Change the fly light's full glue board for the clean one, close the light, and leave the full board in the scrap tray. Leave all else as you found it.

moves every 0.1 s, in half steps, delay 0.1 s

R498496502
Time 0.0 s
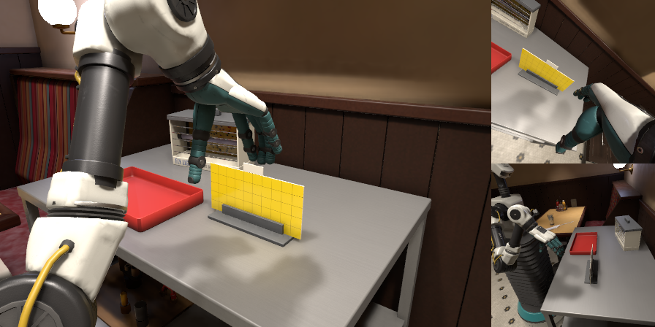C519 R492539368500600500570500571096t515488623i521606624m504606625r487607622l472604602e452556311

hold
Ri501500500r500489501l500498501
Ri502500500m501500500r500458494l502476507
Rm502500500r502436467l506446496
Rm502500500r503448447l507438468
Ri501500500r502476454l504461454
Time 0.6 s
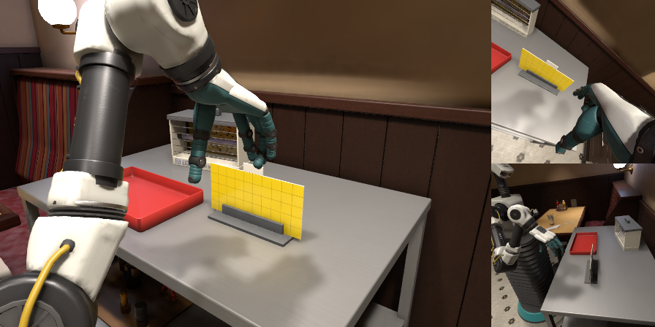C519 R492539368500600500570500571096t515488623i523605624m505606625r488565615l474579609e452556311

Rr501496475l502487462
Rr500500493l500501483
hold
R496498501r500500498l501500498
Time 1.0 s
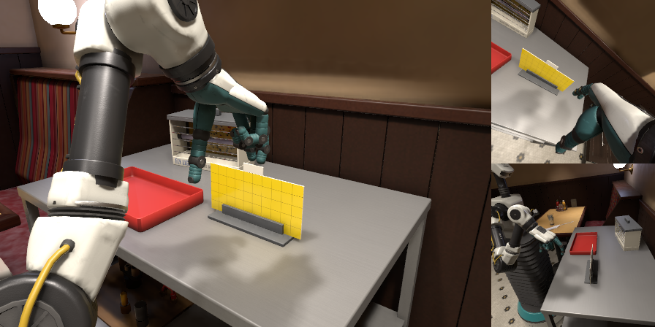C519 R492539368500600500570500571096t515488623i524605624m506606625r490540568l478539562e452556311

hold
Re493492486
Re487488483
Re484484480
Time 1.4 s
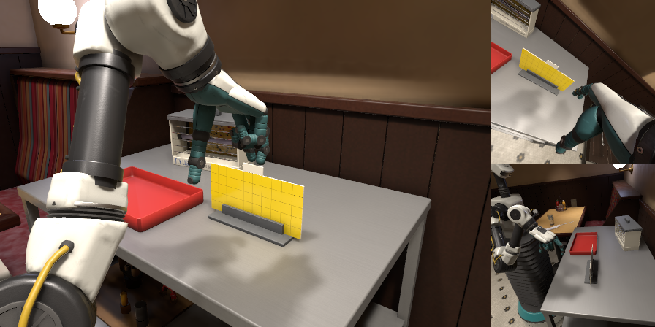C519 R492540368500600500570500571096t515488623i524605624m506606625r490540566l479539560e452556311

Re480486479
R498500502e478482479
Re476478479
Re474478478
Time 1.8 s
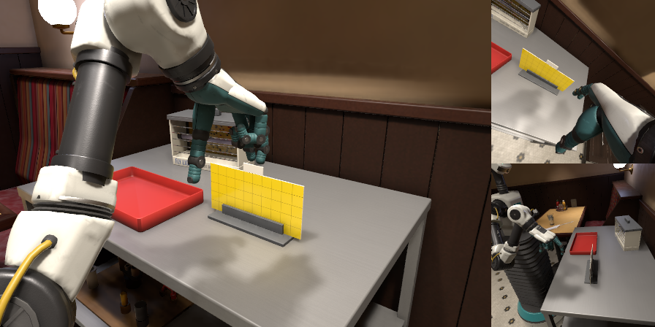C519 R492539368500600500570500571096t515488623i524605624m506606625r490540566l479539560e448552308

Re474476478
Re474474478
Re473474480
Re473472480
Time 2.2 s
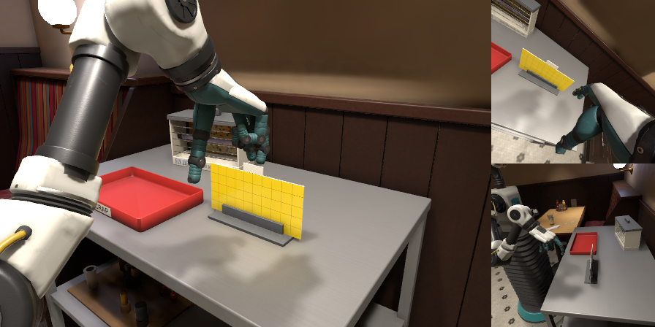C519 R492539368500600500570500571096t515488623i524605624m506606625r490540566l479539560e443548306

Re473472482
Re473470482
Re475470483
R498496502e479472485
